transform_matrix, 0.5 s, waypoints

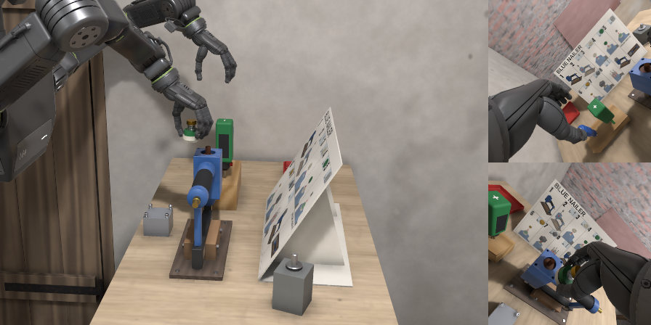R 463 55 1055, 1 0 -100, 100 1 1, 32, tips 13 16 104, 18 60 105, 3 61 106, -10 54 102, -23 56 92. L 484 287 1129, 0 0 -100, -99 17 0, 61, tips 13 -3 105, 18 -76 106, 3 -76 105, -10 -76 102, -23 -75 92. Base. Camera 661 -1251 1463, -6 94 -34, 100 7 2
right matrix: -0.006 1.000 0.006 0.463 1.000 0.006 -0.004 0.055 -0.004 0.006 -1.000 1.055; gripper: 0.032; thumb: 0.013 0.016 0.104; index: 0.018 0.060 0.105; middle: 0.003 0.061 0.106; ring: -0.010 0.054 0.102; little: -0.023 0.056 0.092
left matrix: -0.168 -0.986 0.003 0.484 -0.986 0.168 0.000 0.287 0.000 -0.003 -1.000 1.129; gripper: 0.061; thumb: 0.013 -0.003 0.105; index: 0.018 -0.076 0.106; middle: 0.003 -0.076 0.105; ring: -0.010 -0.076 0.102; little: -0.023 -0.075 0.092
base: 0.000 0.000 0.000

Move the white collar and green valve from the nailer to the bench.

right matrix: -0.006 1.000 -0.003 0.407 1.000 0.006 -0.003 0.005 -0.003 -0.003 -1.000 0.969; gripper: 0.017; thumb: 0.014 0.034 0.100; index: 0.017 0.050 0.103; middle: 0.003 0.053 0.103; ring: -0.010 0.055 0.102
left matrix: -0.168 -0.986 0.004 0.483 -0.986 0.168 0.001 0.287 -0.001 -0.003 -1.000 1.129; gripper: 0.060; little: -0.024 -0.078 0.091
